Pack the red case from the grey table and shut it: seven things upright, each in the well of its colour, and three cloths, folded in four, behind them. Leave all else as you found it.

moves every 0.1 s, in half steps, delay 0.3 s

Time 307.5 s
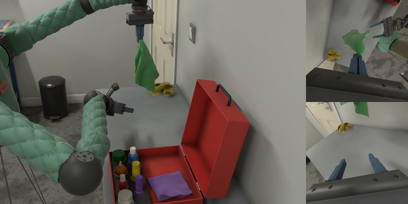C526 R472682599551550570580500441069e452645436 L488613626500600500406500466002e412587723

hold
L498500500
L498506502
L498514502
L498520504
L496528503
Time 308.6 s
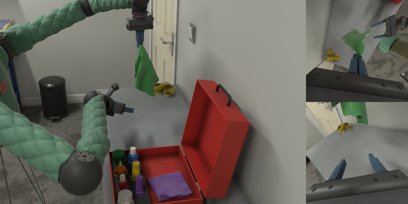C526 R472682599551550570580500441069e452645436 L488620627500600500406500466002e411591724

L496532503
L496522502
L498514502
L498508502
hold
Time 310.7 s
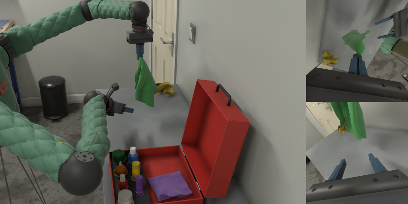C526 R472682599551550570580500441069e452645436 L488634629500600500406500466002e410597727

L498494502500516500500
L498494504500522500500
L498494504500528498500
L500494504500530498500e506508497
L500494502500532500500
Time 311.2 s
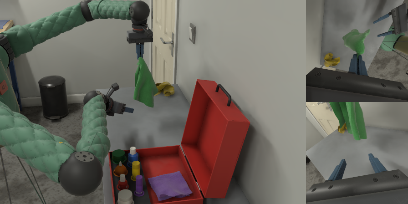C526 R472682599551550570580500441069e452645436 L488634629500600500403500475002e411598727

L498494502500532500500
L498494504500532500500
L500492504500532500500e507506495
L500492504500534500500e507504495
L500492504500534500500e506508497
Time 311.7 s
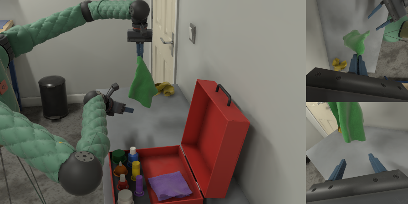C526 R472682599551550570580500441069e452645436 L488633630500600500400500503002e411599728

L498494504500532500500e509510495
L498494504500534500500
L500494504500534500500
L500494504500532500500
L500494504500534500500
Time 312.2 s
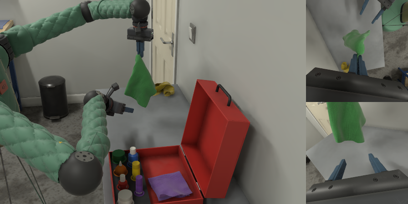C526 R472682599551550570580500441069e452645436 L488632631500600500406500533002e410599728

L498492504500534500500
L498492504500532500500e507504495
L498492504500532500500
L500492502500532498500
L500494502500534498500
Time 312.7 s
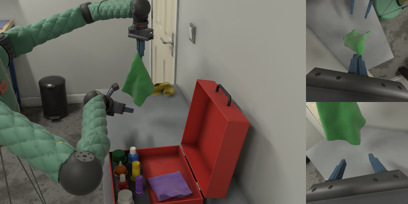C526 R472682599551550570580500441069e452645436 L489631632500600500420500560002e411601728

L500494504500534500500
L500494504500532500500
L498494504500528500500
L498494502500524500500
L498494502500518500500e507504495
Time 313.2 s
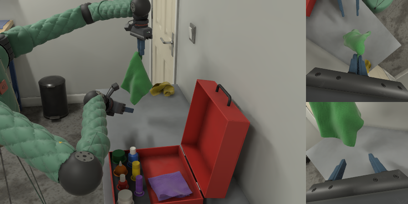C526 R472682599551550570580500441069e452645436 L489630634500600500442500581002e410602728

L498496500500514500500
L498496500500508500500
L498498500500504500500
hold
hold
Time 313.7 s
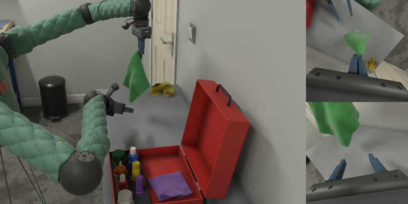C526 R472682599551550570580500441069e452645436 L489629634500600500457500590002e410602729

hold
hold
hold
hold
hold
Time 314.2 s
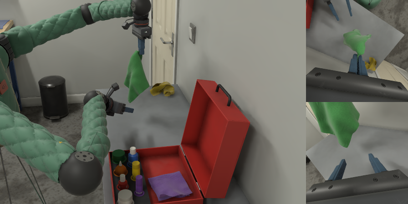C526 R472682599551550570580500441069e452645436 L489629634500600500458500591002e410603729

hold
hold
hold
hold
hold
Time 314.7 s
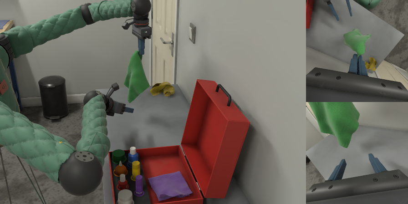C526 R472682599551550570580500441069e452645436 L489629634500600500458500591002e410603729

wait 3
L498496500500498500500
L498498500500494500500
L496498498500488500500
L496500498500484500500
L496500498500478500500
L497502496500474500500
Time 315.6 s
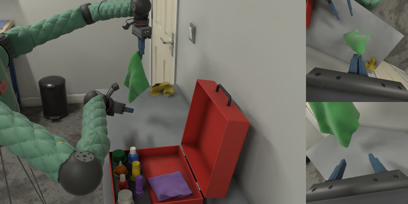C526 R472682599551550570580500441069e452645436 L489629634500600500455500589002e410603729

L497502496500470500500e507498493
L497502496500468500500
L497502496500466500500
L497504496500466500500
L497504496500466500500
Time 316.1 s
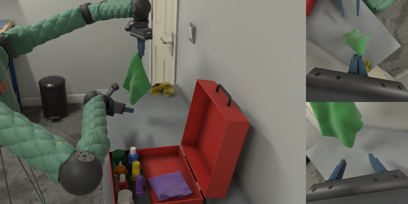C526 R472682599551550570580500441069e452645436 L489630633500600500436500577002e411602728

L497502496500466500500
L497502496500466500500e507496493
L497502496500466500500
L497502496500468498500
L497504496500466500500
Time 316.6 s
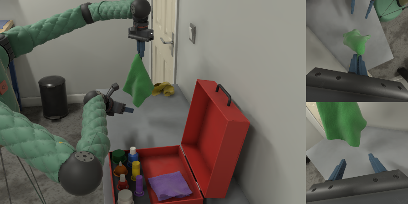C526 R472682599551550570580500441069e452645436 L489632632499600500415500553002e411602728

L498502498500466500500
L498502498500466500500
L497502496500466500500
L497504496500468500500e507498493
L497502496500468500500
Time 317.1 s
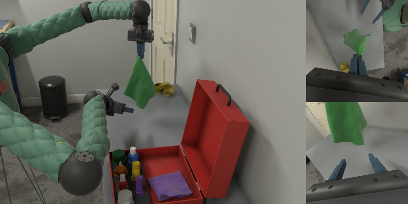C526 R472682599551550570580500441069e452645436 L489633631500600500403500525002e410600728

L497502496500466500500
L497504496500466500500
L497504496500466500500
L497502496500466500500
L497502496500466500500
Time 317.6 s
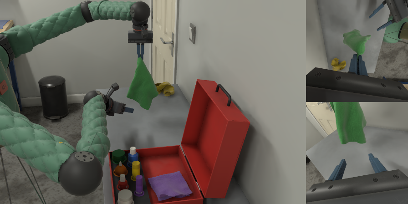C526 R472682599551550570580500441069e452645436 L488635630500600500400500495002e410599728

L497502496500468500500e504498497
L497502496500468500500
L497502496500466498500
L497504496500466498500
L497504496500466500500
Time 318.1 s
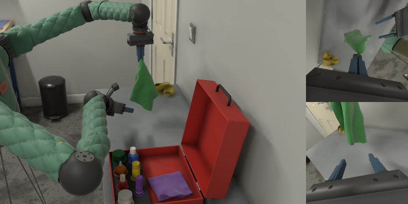C526 R472682599551550570580500441069e452645436 L488637629500600500406500465002e411599727

L497502496500466500500
L496502498500468500500
L496502498500470500500
L498502498500476500500e507498493
L498500498500482500500
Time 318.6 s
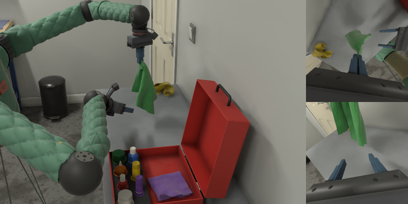C526 R472682599551550570580500441069e452645436 L488638628500600500422500438002e411598727

L496498498500486500500
L496500498500490500500
hold
hold
hold
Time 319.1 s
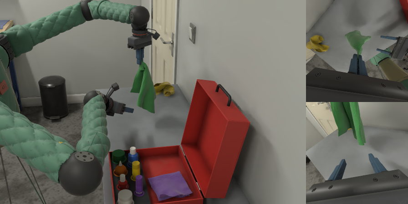C526 R472682599551550570580500441069e452645436 L488639628500600500434500424002e411597727

L498496500
hold
hold
hold
hold
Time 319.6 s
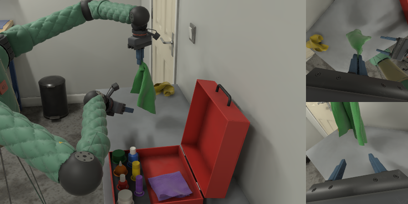C526 R472682599551550570580500441069e452645436 L488639628500600500435500424002e411597727

hold
hold
hold
hold
hold
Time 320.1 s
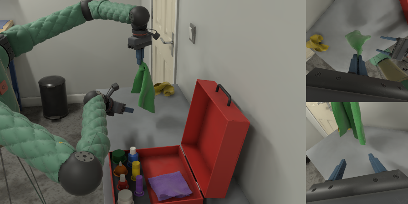C526 R472682599551550570580500441069e452645436 L488639628500600500435500424002e411597727

hold
hold
hold
hold
hold
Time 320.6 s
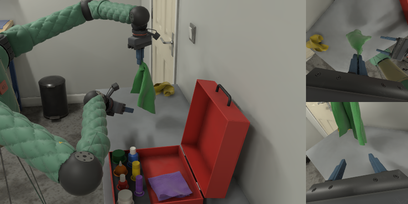C526 R472682599551550570580500441069e452645436 L488639628500600500435500424002e411597727

hold
hold
hold
hold
R497494506
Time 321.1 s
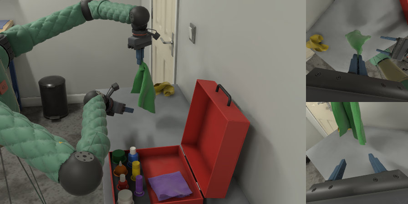C526 R472682599551550570580500441069e452645436 L488639628500600500435500424002e411597727

R498490514500500500492
R499482528500502498500
R499476540502504498491
R500470552502506498500
R501466557502506498491
R501466559502506498500
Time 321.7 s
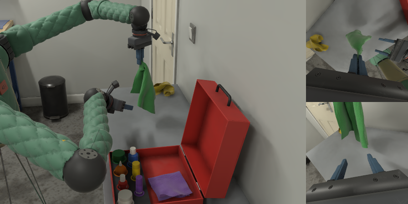C526 R472680603552550569580500440052e454645439 L488639628500600500435500424002e411597727

R501468555502504498497
R503480545502504498500
R508490535
R511500528
R515506526
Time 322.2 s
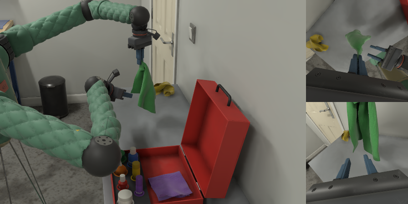C526 R474672618556548568577500436040e463645455 L488639628500600500435500424002e411597727

R517512524
R517514522
R519514523
R517514522
R514510518
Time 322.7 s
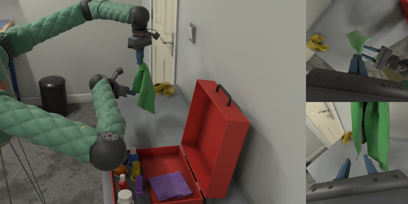C526 R478674625557547568576500436040e466647464 L488639628500600500435500424002e411597727

R509506511e504500515
hold
hold
hold
hold
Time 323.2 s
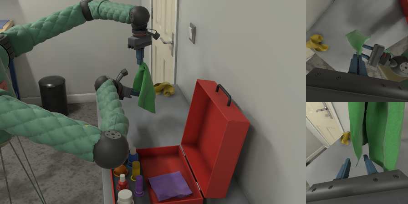C526 R482677630557547567576500436040e467649469 L488639628500600500435500424002e411597727

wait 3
R498498498500500500460
hold
hold
R498496498
hold
hold
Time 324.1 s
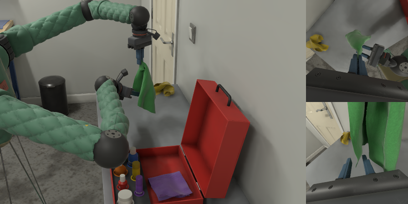C526 R482678630557547567576500436021e468648469 L488639628500600500435500424002e411597727

hold
hold
hold
hold
hold
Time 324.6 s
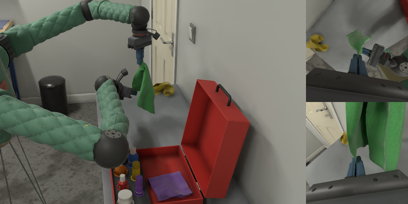C526 R482677630557547567577500436002e468648469 L488639628500600500435500424002e411597727

hold
hold
hold
R499494494498500502500 L498498500498500498500
R499490490496500503500 L498500504497500496500
R500482484491500505500 L499504510495502493500
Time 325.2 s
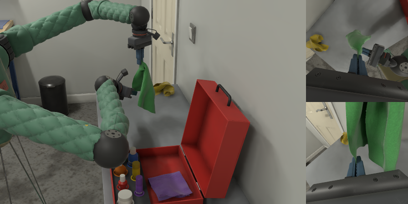C526 R482677630557547567577500436002e468648469 L488639628500600500435500424002e411597727

R501476476489498509500 L500506514491504491500
R504468468484498514500 L500508520487506488500
R505462462480498518500 L499510524486508484500
R503458462475496519500 L499514522484508482500
R503456460475496519500 L500518520484508482500
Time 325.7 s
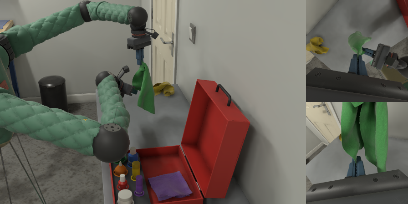C526 R482674626553555564577500436002e468641467 L488641631505600495434500425002e408599730

R505454462475496519500 L500520516484508484500
R504452464475496519500 L499522510482506484500
R506450466473496521500 L498524504482506482500e464536528
R504452470474496519500 L496524502482506482500
R503452474476496517500 L494522499482506484500
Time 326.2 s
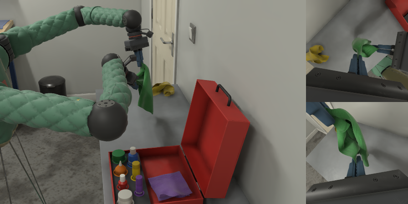C526 R484663617541575552579500439002e467620463 L488646636519596480428500431002e397608741

R503454474478498517500 L494524499482506486500
R501458476480498516500 L496520498486506486500
R501466478482498512500 L496516498489504489500
R502476484489498509500 L495508495493502493500
R499484490493498505500 L496504498495502495511
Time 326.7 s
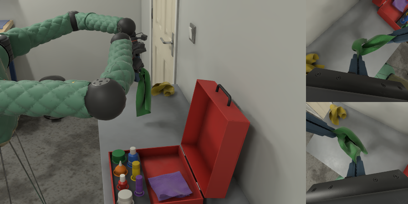C526 R485651610525590535581500441002e467604464 L488653637531587463424499434002e386617748

R499488494496500503500 L498502500
R498488496 L498498502498500498536
R498486496498500502500 L496496503497500496500
R497482494496500503500 L493498505495500495512
R495470491491500507500 L485502510491502493500
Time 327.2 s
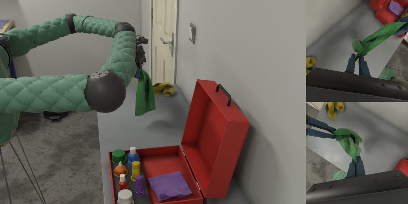C526 R486647607519594527581500442002e466599466 L487655637535584458423500436023e381621751

R495460489487500508500e501472522 L476508517485502488508
R497450488485500510500 L465514522482504484500
R496442487482500512500 L461516523478504481506
R496442485482500514500 L460520513476504481500
R498446486482500512500 L464524498476506483503
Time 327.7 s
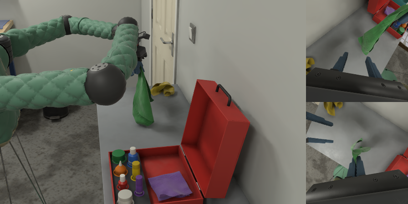C526 R485640606514597520581500442002e466594469 L484657641540577450423500437054e373625755

R500456486485500510500 L470528480478506483500
R499462488487500508500 L474530469480506483500
R497470490491500507500 L478526465484504486500
R497476492493500505500 L482522468485504490500
R497482494 L487514476491504493500e504510498
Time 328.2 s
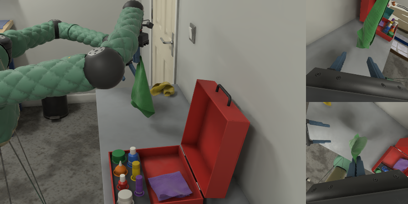C526 R485627603503600505581500442002e466586475 L475664641549557434420500441063e354633761

R497488496496500502500e502494514 L490508483495502495500e506508499
Le508508497
hold
hold
hold
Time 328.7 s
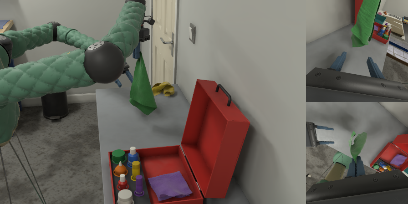C526 R485623602500600500581500442002e465582477 L472669636551547428418500443063e351636761

hold
hold
L499496496
L499496494
hold
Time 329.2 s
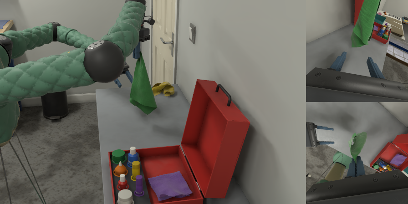C526 R485623602500600499581500442002e465582478 L472669636551547428418500443063e351637761

hold
hold
hold
hold
hold
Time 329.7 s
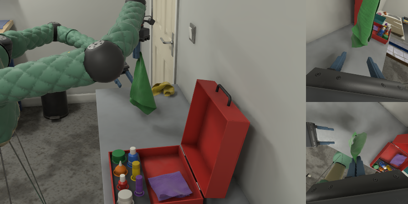C526 R485623602500600499581500442002e465582478 L472669635550547428418500443063e352637761

hold
hold
hold
hold
hold
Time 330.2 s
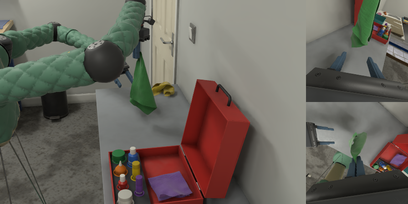C526 R485623602500600499581500442002e465582478 L472669635550547428418500443063e352637761

hold
hold
hold
hold
hold
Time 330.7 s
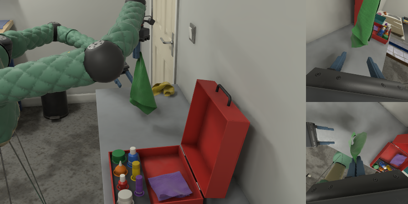C526 R485623602500600499581500442002e465582478 L472669635550547428418500443063e352637761

hold
hold
hold
hold
hold
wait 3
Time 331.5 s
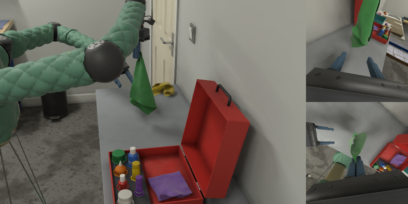C526 R485623602500600499581500442002e465582478 L472669635550547428418500443063e352637761

L498496496500502500500
L500496496500506500500
R497496496 L502496496500508500500
R495498495 L504496498500512500500
R492498497 L508494499502516500500
R490498497 L510492497502520500496
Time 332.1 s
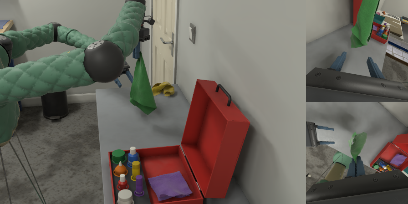C526 R485623602500600499581500442002e465582478 L472668635548547426416500445063e352637761

R488496497 L512490497502526500500
R489496495 L514490498502530500500
R489496495 L516488500502534500500e551522482
R487498494 L516488500502536500495e557520479
R486498496 L516488500502536500500e561520475
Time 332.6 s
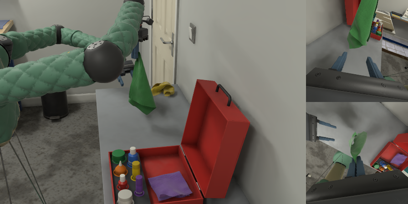C526 R483623601500600500581500442002e465582477 L475667635534548419408500461059e357640759

R486496496 L516488500502536500497e566522472
R486496496 L518488500502538500500e570522468
R487498494 L518488498500538500500e575516465
R485496494 L519488492500538500500
R485496494 L520490486502536500500
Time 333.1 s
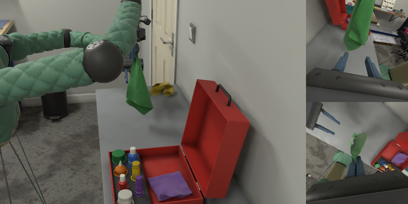C526 R480623601500600500581500442002e465581476 L480665636506549413400500493051e370644754

R487496494 L522492483502536500500
R486498496 L523492481502536500500
R484498496 L523492479500536500500
R484496496 L525492479500536500500e586500440
R487496494 L523492479500534500500
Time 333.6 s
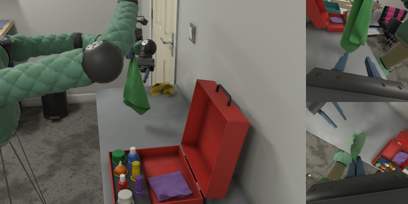C526 R477623600500600500581500442002e464581475 L486663634476550416404500527051e388647745

R487496494 L521490480500532498500
R488496497 L518494484502528498500
R490496497 L516494488502524500500
R490498497 L511496489500518500500
R492498497 L509496491500514500500
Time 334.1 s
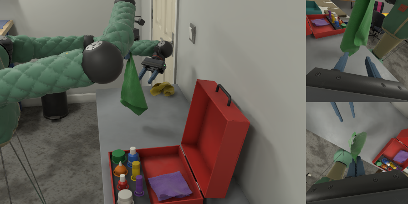C526 R474623600500600500581500442002e464581475 L492662629452549428417501556051e407647732

L505494493500510500500
R496496498 L503494494500506500500
R496496498
hold
hold
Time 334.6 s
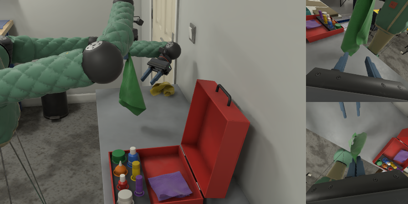C526 R473623600500600499581500442002e464581475 L495661627442549435425500567051e416647723

L498498498
hold
L497498496502500500497
L495498491503502504500
L490498485505504511500
L487498476506504519496e526504471
L483500472507504525491e530500467
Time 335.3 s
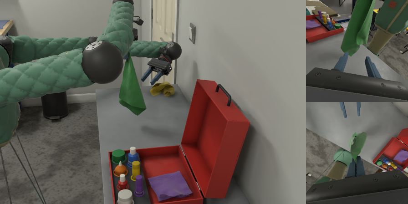C526 R473623600500600499581500442002e464581475 L495662627442550436426500567051e416647723

L480500467509506529500e531506463
L476502465511506528496
L476504467509506523500
L475502471506504517500
L477504475503502510500
